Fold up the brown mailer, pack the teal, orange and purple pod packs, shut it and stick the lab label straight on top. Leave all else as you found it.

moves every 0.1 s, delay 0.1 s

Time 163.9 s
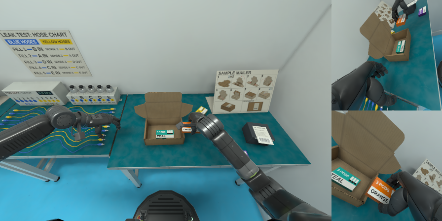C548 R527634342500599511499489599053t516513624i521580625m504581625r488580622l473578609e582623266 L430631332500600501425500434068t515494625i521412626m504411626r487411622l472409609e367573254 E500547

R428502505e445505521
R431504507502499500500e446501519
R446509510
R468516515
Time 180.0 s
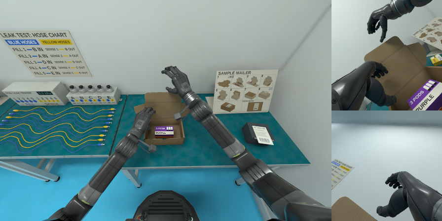C548 R501583374443531576481405525068t515505624i521588626m504588625r487589621l473589609e581618277 L480632353522571567478571433068t515494625i521412626m504411626r487411622l472409609e418630243 E500547

hold
hold
R499499500
hold
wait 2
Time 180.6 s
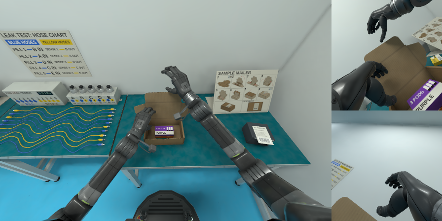C548 R500583374443531576481405525068t515505624i521588626m504588625r487589621l473589609e581618277 L480632353522571567478571433068t515494625i521412626m504411626r487411622l472409609e418630243 E500547

R499506500 L499499507
R498512500 L498499514
R498512497 L498499513
R500506493501500501500
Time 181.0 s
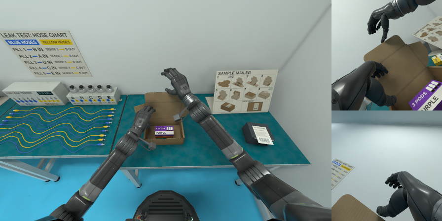C548 R500586374443531576481405525067t515506624i521588626m504588625r487589621l473589609e579620275 L480632357522571567478571433068t515494625i521412626m504411626r487411622l472409609e417630246 E500547

R501502489t500499500
R501503487501500501500
R501503486501500501500t500496500
R501505486501500501500
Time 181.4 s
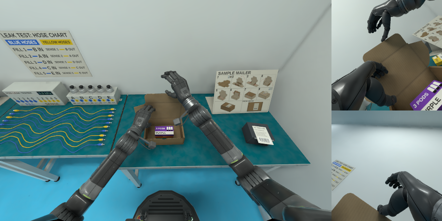C548 R500587369443529577482404523064t514510625i521588626m504588625r487589621l473589609e579622271 L480632357522571567478571433068t515494625i521412626m504411626r488413622l472409609e417630246 E500547

R501507486501500501500t501494500 Lr500498500
R501510486501500501500t501492499 Lr500497500
R501513485501500501500t502490499
R501516486501500501500t502487499 L499502501500500500500r499496500
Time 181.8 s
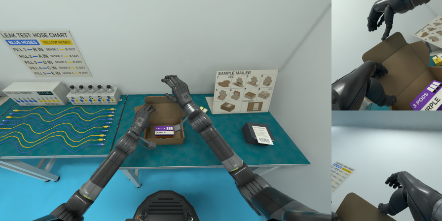C548 R501589364442526577484404521058t514515624i521588626m504588625r487589621l473589609e578626265 L480632357522571567478571433068t515495625i521412626m504411626r488413622l473410609e418630246 E500547

R501519487501500501500t502483499 L498511496r499495500
R500523489500500502500t502480499 L494519491
R500528491500500502500t502477499 L481513491r500499500
R500529494501500502500t501478499 L466499494r500502500
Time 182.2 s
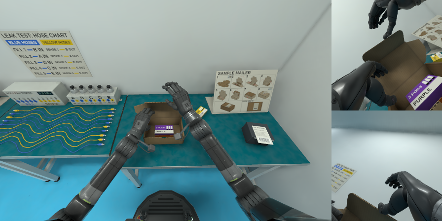C548 R501596358441524577486403519067t517507624i521588626m504588625r487589621l473589609e574630256 L477637354522571567478571433068t515495625i521412626m504411626r487409622l473409609e417630241 E500547

R500527497502500501500t500484498 L455489497
R500525499502501501500 L454488497501499500500
R500523499498501499500t498495499 L453487497503496499500
R499519499495500496500t498497499 L456487498505494499500
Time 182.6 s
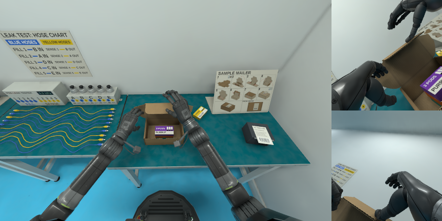C548 R501605357442522578487403518076t517497624i521588626m504588625r487589621l473589609e569632250 L459632352521569569479572434068t515495625i521412626m504411626r487411622l473409609e404624237 E500547

R499518503492500494500t498499499 L463485509507493498500
R499518508491500493500t499500499 L472483522507493499500
R498519512491500493500t499500499 L485483535507492498500
R501516511492500494500t499499500 L494484541507492499500
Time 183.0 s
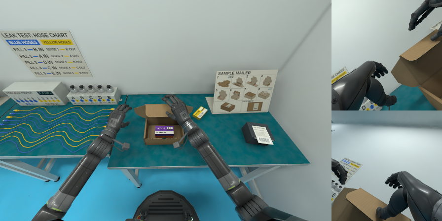C548 R500611358444535575479406528069t516504623i521588626m504588625r487589621l473589609e575630254 L447626359516562577487578439068t515495625i521412626m504411626r487411622l473409609e405625237 E500547

R514510493494501496500t499498500 L501488542506494499500
R530504474497502498500 L503490538504496500500
R545504472497506498500t498497499 L505494531502498500500
R554505484496511498500t499500500 L506496524
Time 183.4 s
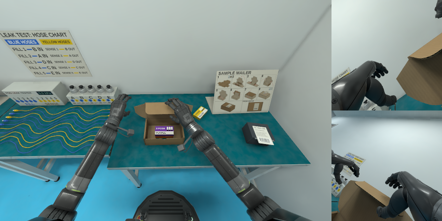C548 R509615352448542574476409534070t515503623i521588626m504588625r487589621l473589609e585628245 L447622374512558581492582443068t515495625i521412626m504411626r487411622l473409609e414628249 E500547

R559508496494514498500t500502501 L504498515
R558510501494514498500
R557511507494514497500
R553511514494515497500
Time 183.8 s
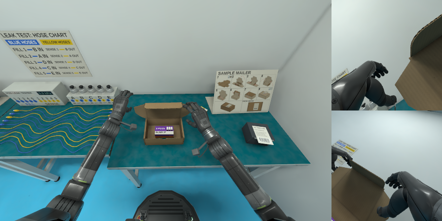C548 R532619352464550579480413546069t515505624i521588626m504588625r487589621l473589609e591626235 L448622378512557581492582443068t515495625i521412626m504411626r487411622l473409609e416628253 E500547

R538508531495515497500
R521505547495514497500e488504534
R507502556496511498500e485503548
R501502554497508499500
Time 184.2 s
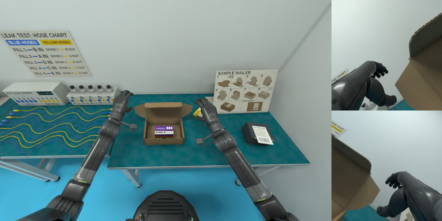C548 R544622367480556580487417554069t515505624i521588626m504588625r487589621l473589609e589627245 L448622378512557581492582443068t515495625i521412626m504411626r487411622l473409609e416628253 E500547

R497501544498504499500
R495499532
R496498517
hold
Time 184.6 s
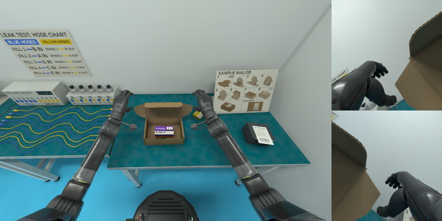C548 R543622381483558580488418556068t515505624i521588626m504588625r487589621l473589609e585626257 L448622378512557581492582443068t515495625i521412626m504411626r487411622l473409609e416628252 E500547

hold
R500499499
hold
hold
hold
L500499499
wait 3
R496499498 L504499499
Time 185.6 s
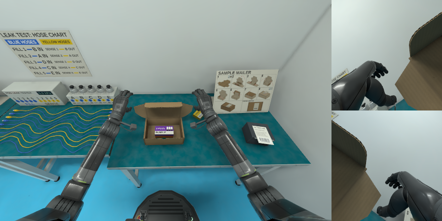C548 R543622381483558580488418556068t515505624i521588626m504588625r487589621l473589609e584626258 L448622378512557581492582443068t515495625i521412626m504411626r487411622l473409609e416628252 E500547

R492499497500501500500 L509499498
R488499496 L513499498
R489499495 L513499498e505502501
R493499493 L508499496e502501498
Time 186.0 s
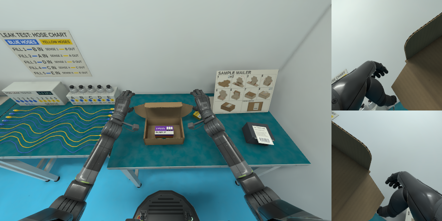C548 R539622380484558580488418556068t515505624i521588626m504588625r487589621l473589609e581627257 L453622377512557581492582443068t515495625i521412626m504411626r487411622l473409609e418629252 E500547

R497499492 L504499493
R498499491499500500500 L502499490498501500500
R498500490496500499500 L503500489496501500500
R495500487494500499500 L504501488494500501500
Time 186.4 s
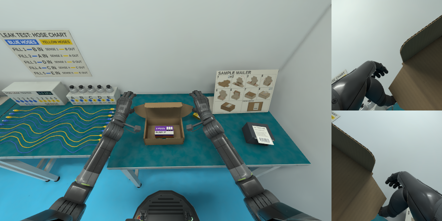C548 R538622376484559579488419558068t514505624i521588626m504588625r487589621l473589609e582627255 L454622374512559580491581441068t515495625i521412626m504411626r487411622l473409609e416628251 E500547

R493500486493500499500t502501500 L507501487493500501500
R490500486492499499500 L510500487492501501500
R487500486490498498500t505501501 L514500487490502501500t504501500
R482500488489495498500t507501501 L519501489489505501500
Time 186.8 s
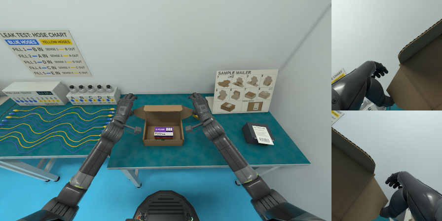C548 R536623371485568572485426566069t508504623i521588626m504588625r487589621l473589609e588625256 L456623369511568573489574433069t507495624i521412626m504411626r487411622l473409609e411626251 E500547

R478500490488493498500t510502501 L522501491488507501500t510499501
R476501493487490497500t511503501 L524502494487510502500t511499501
R475502495488487497500t510503501 L524503497487513503500t510499501
R476502497491485497500 L523502499491515502500t508499500
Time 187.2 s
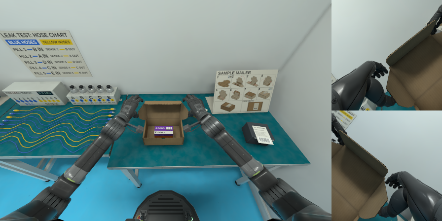C548 R527624367480579558473439574069t516505624i521588625m504588625r487589621l473589609e595618265 L465624366517579559477561424069t516495624i521412626m504411626r487411622l473409609e403620260 E500547

R478502498495485498500 L521501499495515501500
R481500497498486499500 L520500497498514500500
R485499496499488500500t502503500 L517500496499513501500t501500500i502500500
R490499496498490500500 L512500496498511501500
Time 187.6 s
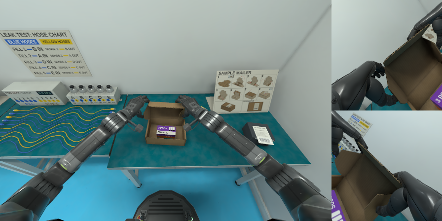C548 R520625366472582550458443571069t518504625i521588626m504588625r487589621l473589609e600610271 L473624365526582551463558427068t519495624i520411626m504411626r487411622l473409609e398613266 E500547

R495500496497491499500t501503500 L507500496497509502500t499499501
R498503493498490499500t500503500 L504503493497510501500
R499506489499489500500 L503506489499512501500t499499500
R498509485500487500500t499503500 L503509485500514500500t499500500r500502500l500501500
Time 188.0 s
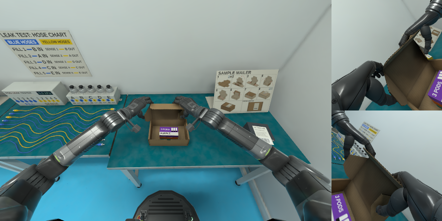C548 R518626363467584543448445566068t518506625i521589625m504588625r487589621l473589609e605603275 L475626362531584545452555432068t517494625i521410625m504411626r487411622l473409609e392606270 E500547

R498512484500485500500t499502500 L503512483500515500500t499495500i500504500m500502500r500505500l500505500
R498515484500484501500t499502500 L503514483500515499500t500490500i500507501m500503500
R499518484500484501500 L503516484501515499500t500490500
R499520486500486501500t500501500i501495501 L501515487501514498500i500506500m500503499r500502500l500501500
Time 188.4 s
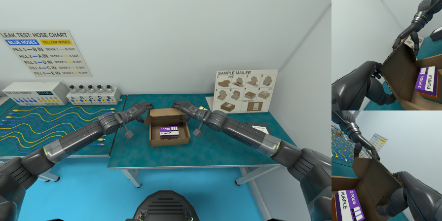C548 R517629357457582537437443554069t516506624i519593625m504588625r487589621l473589609e612592278 L477631356540583538439556443058t514488625i521415626m504414626r487415622l473415609e384595273 E500547

R500520488500487501500t500501500i502494501 L500514489501512498500t501497499m500504499r500505500l500504500
R500523489499489500500i503491501 L498516490500509499500t502500500r500505500
R501526487498489498500i505488502 L498520489500509500500t502503500i501504500m500501500
R500529486498490497500t500501500i505483503 L498524488499508501500
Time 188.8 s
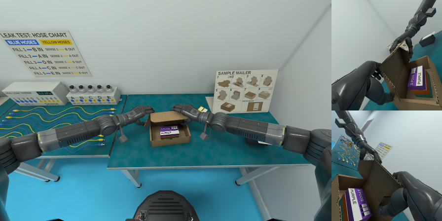C548 R517632355450580533434440545073t515506624i517601622m504588625r487589621l473589609e613576286 L477633353548581534434559453057t513485624i519409624m504417625r487420622l473418609e381578282 E500547

R501532486499491496500t499500500i505478504 L497527488499508502500t502504500
R505526483499495495500i506474505 L497529488499506502500i502510502
R499498500500502499500i506469505 L499499500500498500500
R499500502500500500500i506464505
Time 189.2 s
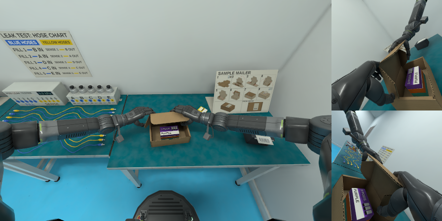C548 R517631353447579530434439543074t514505624i521601622m504589625r487589621l473589609e613571289 L476636352549581530433558454062t514489624i518405624m504417625r487421622l473419609e383572286 E500547

Rt501500500i502466503
Ri500476500 L502499499502501501500i500504500m500501500r500499500l500500501
R502508496t500501500i499480500 L503498500t500504500i500497500m500496500r500490500l500493500
Rt500502500i499482500 Lt500505500r500491500l500491500
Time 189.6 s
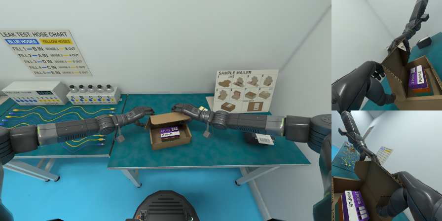C548 R517630355445578530434437542068t516504624i523584626m504589625r487589621l473589609e612570290 L477633353549581533433559454058t515489624i521416625m504416625r487418622l472416609e382574284 E500547

Ri499483499 Lt500505500i500495500m500495501r500493500l500495500
Rt499503500i499484499 Li500498500
Ri499485499 Ll500499500
Rt499504500i499487499 L502498499501497500500
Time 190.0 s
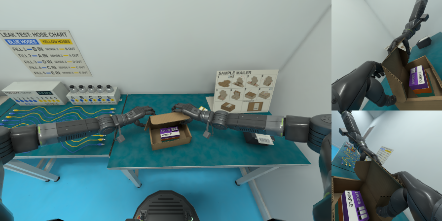C548 R517630355445578530434438542067t515504624i522583626m504589625r487589621l473589609e612570290 L477633353549581533433559454067t515494624i521412626m504411626r487411622l472411609e382574284 E500547

Ri499488500 L502497498501495500500
L504496496500495500500
Rt499503501i499489500 L505494497500495500500
Ri499490500 L501494498500493500500e508551466
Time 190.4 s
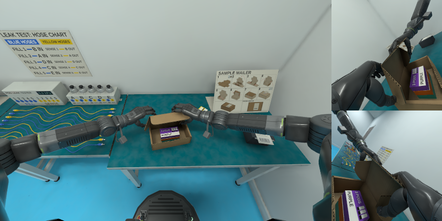C548 R517630355446578530434438542066t515505624i522584626m504589625r487589621l473589609e612570290 L478632352547581536436559451067t515494624i521412626m504411626r487411622l472410609e382586277 E500547

L497495497501490500500e515560458
Ri500491500 L496493497501487501500e522558457
Ri500492500 L498492497501484501500
Ri500493500 L498490498501483500500
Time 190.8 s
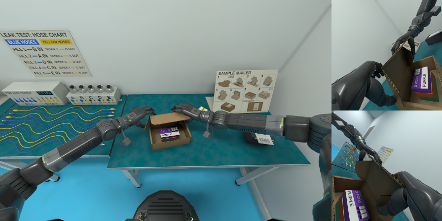C548 R517631355446578530433438542065t515506625i521584626m504589625r487589621l473589609e612570291 L477631351540581543444559441067t515494624i521412626m504411626r487411622l472410609e389608262 E500547

Ri500494500 L499491498501483500500
Rt500502499i500494500 L499491497501483500500
Rt500501499i500494500 L500494495501486500500
Ri500495500 L501498494501490500500
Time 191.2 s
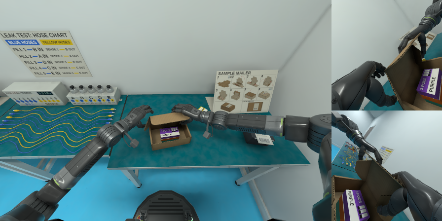C548 R517631355446579530433438542066t515506624i520586625m504589625r487589621l473589609e612570291 L475628350530581551459559431067t515494624i521412626m504411626r487411622l472410609e402622251 E500547

R501505498499500499500 L503500495501492500500
R501504500497500498500i501495501 L505499498501490500500
R499503503494500498500 L507498500500490501500
R499501505492500498500 L510496502498492501500
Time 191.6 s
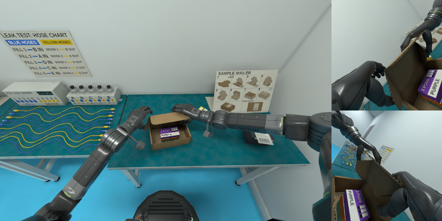C548 R517631356447580527433441544067t514505624i521587625m504589625r487589621l473589609e611568292 L476628350523580555467559427068t512495624i521412626m504411626r487411622l472410609e413628245 E500547

R499501505493500498500i500495501 L512497501t504500501
R499501504495500498500 L514497501t505500501
Rt501501501i500497500 L515499500
Ri500498500 L515500500500502500500t505498500
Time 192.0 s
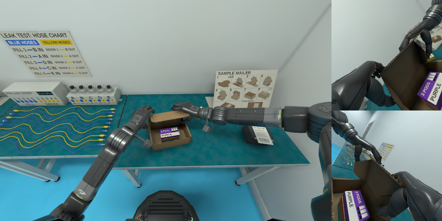C548 R517630357448583521432445548067t515505624i521585626m504589625r487589621l473589609e609563295 L480627350521582554469558424069t513496625i521412626m504411626r487411622l472410609e419630247 E500547

R499503500 L514500501t505498500
Ri500499500 L513499502500503499500t506498500
Ri500499500 L510499501
Rt500502500i500500499 Lt505498500
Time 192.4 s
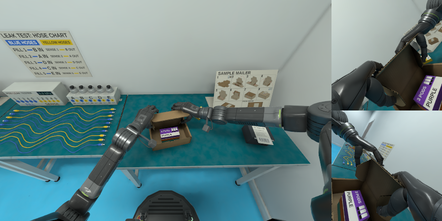C548 R516631357448583521432445548067t515505625i521586626m504589625r487589621l473589609e608563296 L484628350522582553467558425068t515495624i521412626m504411626r487411622l472410609e421631249 E500547

Ri500501500 L501500500500500500500
hold
hold
hold
R498502499501503499500 L500501499500501500500t502498500
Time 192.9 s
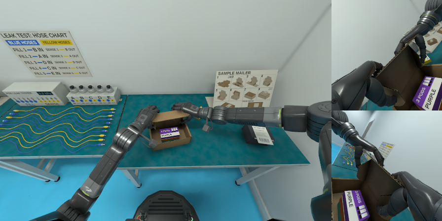C548 R517631357448583521432445549068t515506625i521588625m504589625r487589621l473589609e608563296 L485628350522582553467558426068t516495624i521412626m504411626r487411622l472410609e421631249 E500547

R498502497502506498500 L500502498500502500500
R495502495503507499500t499501499 L500504497500503499500
R496501495504507498500 L500504497500503499500t501499501
R496501495504507497500 L499504497500503499500
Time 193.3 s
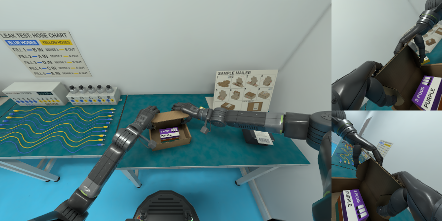C548 R516631356450583527435444552068t515505624i521588625m504589625r487589621l473589609e612576288 L485629350524582553465558427067t516494624i521412626m504411626r487411622l472410609e418630248 E500547

R501501497504509497500e500567459 L499504497500503500500
R502501498505509497500 L499504497499503500500t500498500
R504503499505509497500t499502501 L499505497499503500500
R503503498503502498500 L499505496500506499500
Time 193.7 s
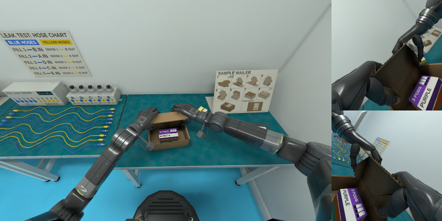C548 R517631355456583536439444555068t515505624i521588626m504589625r487589621l473589609e611595275 L485630348526582551462557428068t516494625i521411625m504411626r487411622l472410609e415629249 E500547

R500506496502494499500t500502501i499500500 L500507495500509499500
R500507496501490499500 L499508495500510500500
R499508496500490500500 L499509496500509500500t500500499
R504508498499491500500 L498509496500508500500i500502500
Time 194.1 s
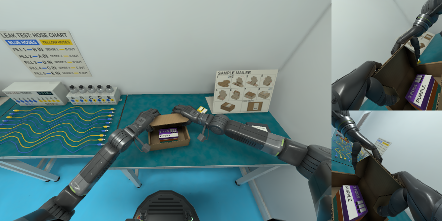C548 R517633354454582535434443549068t514505625i520588626m504589625r487589621l473589609e614584282 L485632347532582548454558432068t515494625i521410625m504411626r487411622l472410609e406624251 E500547

R507506500500492500500t501501500i501501500 L499508497500507500500i500503500
R508505499500492499500t501501500 L499507497500507500500
R507508497500489499500 L499509495499508500500
R510510496500485499500t501501500 L499512494500510500500t501499501
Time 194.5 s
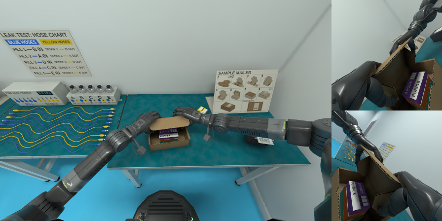C548 R520636353451582529429443542068t515506625i521588626m504589625r487589621l473589609e612568291 L485635345537582545448558437069t515495624i521411625m504411626r487411622l472410609e400619254 E500547

R512512496499484500500 L498514493500511500500
R512513496499484500500e485491514 L497515494500509500500i501504501
R513503494e499498501 L497512496i501505501
R518486491500499500500e521496481 L498508497t500498500
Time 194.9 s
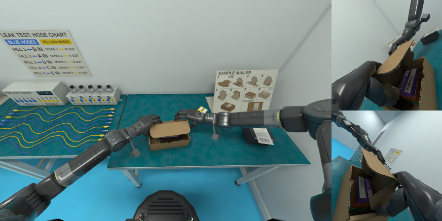C548 R524640351446582519422443527068t515506625i521590625m504589625r487589621l473589609e607562296 L485640342542581540441558444070t516496624i521409625m504411626r487411622l472410609e392612258 E500547

R518472485500509500500t500499500i500498500e536495466 L499504498500501501500i501506500
R514470479501515501500
R508477476501516501500 Li501507500
R504483479501514501500 Lt500498500i500507500
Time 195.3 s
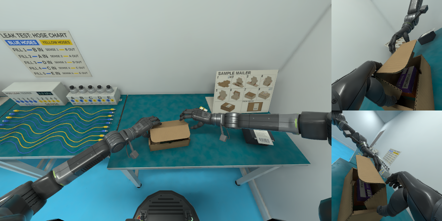C548 R530632346448582525427442536068t515506625i521588625m504589625r487589621l473589609e621564282 L484642342542582540440558445069t515495624i522410625m504411626r487411622l472410609e391612258 E500547

R501487483501511501500
R499489484500510501500 Li500507500
R495491485500508501500
R492493487501506501500 Li500508501
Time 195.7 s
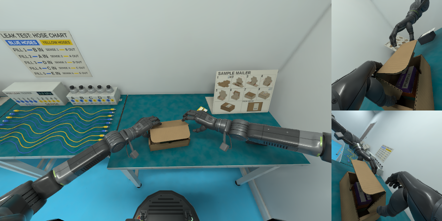C548 R530627339452581533434441546068t515505625i521588625m504589625r487589621l473589609e627574267 L484642342542582540440558445069t515495624i522410625m504411626r487411622l472410609e391612259 E500547

R495494490501506500500
R497495490501506500500
R497495490500507500500 Li499508500
R495495491501508501500 Lt500497500i499508500
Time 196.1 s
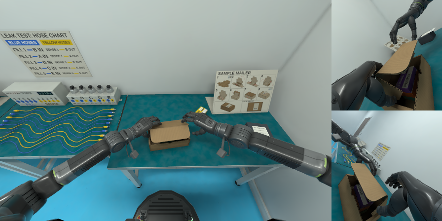C548 R529625335455581538437441551068t515505625i521588625m504589625r487589621l473589609e625589256 L484641343542582540440558445069t515495624i522411626m504411626r487411622l472410609e391612259 E500547

R487496489501511501500e476554467
R478498486501515501500e458569461 Li500508500
R472500486501518501500
R470499490501519501500
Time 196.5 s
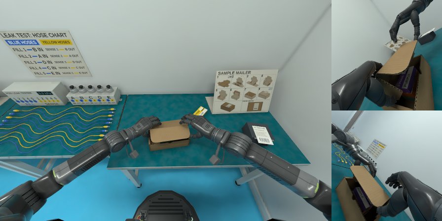C548 R523624330460580545447440560072t513502624i521588625m504589625r487589621l473589609e612611243 L484641343542582540440558445067t515494624i520413625m504411626r487411622l472410609e391611259 E500547

R471500498501515501500t503506500 L500502500499500500500
R474500506501510501500t504509501 Li501504501
R481499508501505501500t508511501 Lt502499501
Rt514513502
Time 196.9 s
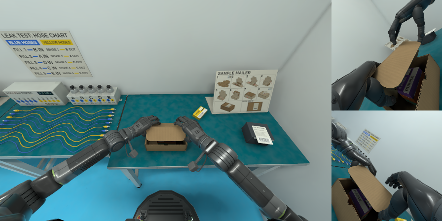C548 R516625330470580552458440568076t504497623i521588625m504589625r487589621l473589609e594625238 L483641343543581540440558445067t513494624i520413625m504411626r487411622l472410609e390610260 E500547

Rt518516502 Li502505501
Rt521517502 L505503497i502506500
Rt523519501 Lt504498500i503506500
Rt524520501
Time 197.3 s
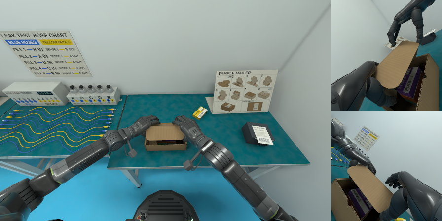C548 R516625331472581552458441569076t504497623i521588625m504589625r487589621l473589609e593626237 L483641343544581539440559445069t513495625i520411626m504411626r487411622l472410609e389609260 E500547

Rt525522500 Lt504497500
Rt525522499
Rt525523499 Lt504497500
Rt524524498
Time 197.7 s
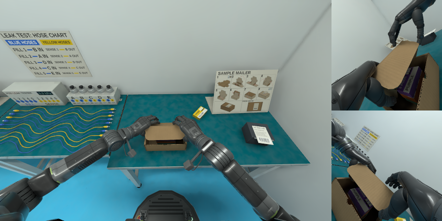C548 R515625330471581552458441569070t520504624i521588625m504589625r487589621l473589609e592626237 L483640343544581539441559445068t515495624i520411625m504411626r487411622l472410609e390610260 E500547

Rt501505500 Li503507500
Rt495499502
Rt492495502
Rt491497502
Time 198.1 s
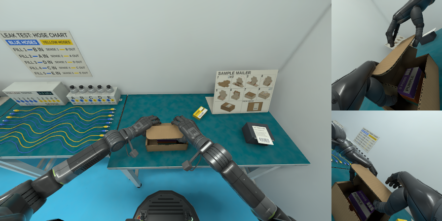C548 R514625330470580552459440569063t530510624i521588625m504589625r487589621l473589609e591626237 L484641343542582539440558444068t516494624i521411625m504411626r487411622l472410609e392612259 E500547

Rt490499501 Li502508500
Rt489500501 Lt500499501
Rt488502500
R501497495t488503500
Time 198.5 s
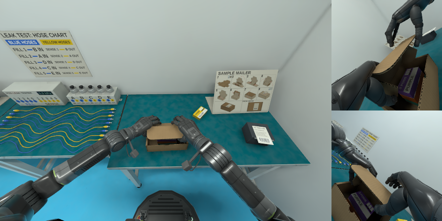C548 R514625330470580552460439569069t520505625i521588625m504589625r487589621l473589609e591626237 L484641343542582539440557444068t517495625i522411625m504411626r487411622l472410609e392612259 E500547

R506495483t490503499 Lt499498500
R508489475501500500500
R505481474500503501500t498501499
R497474481500506501500t504498500 Lt499498500i500507501
